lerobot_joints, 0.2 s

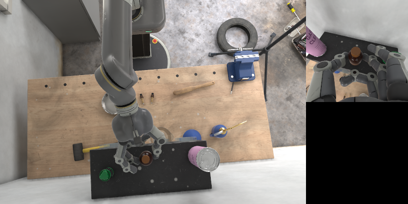R joints -12 11 -16 75 -146 -54 -98, 769 35 715, 75 16 -64, 21 -98 0, 35, tips 0 -35 176, 30 39 178, 0 23 179, -30 -25 119. Torso joints 950. Camera 719 64 1436, -16 2 -99, 8 100 0
{"j1.pos": -11.6, "j2.pos": 11.2, "j3.pos": -15.5, "j4.pos": 75.5, "j5.pos": -146.4, "j6.pos": -53.5, "j7.pos": -97.7, "grip.pos": 23, "thumb_x.pos": 0.0, "thumb_y.pos": -35.0, "thumb_z.pos": 176.2, "index_x.pos": 30.3, "index_y.pos": 38.6, "index_z.pos": 177.8, "middle_x.pos": 0.0, "middle_y.pos": 23.5, "middle_z.pos": 178.6, "ring_x.pos": -30.3, "ring_y.pos": -25.2, "ring_z.pos": 118.9, "t1.pos": 950.3}

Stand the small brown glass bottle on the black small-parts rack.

{"j1.pos": -11.4, "j2.pos": 13.4, "j3.pos": -15.4, "j4.pos": 73.1, "j5.pos": -145.9, "j6.pos": -53.7, "j7.pos": -97.5, "grip.pos": 13, "thumb_x.pos": 0.0, "thumb_y.pos": -28.0, "thumb_z.pos": 174.9, "index_x.pos": 30.3, "index_y.pos": 39.3, "index_z.pos": 178.1, "middle_x.pos": 0.0, "middle_y.pos": 13.3, "middle_z.pos": 175.2, "ring_x.pos": -30.3, "ring_y.pos": -25.2, "ring_z.pos": 119.4, "t1.pos": 950.3}
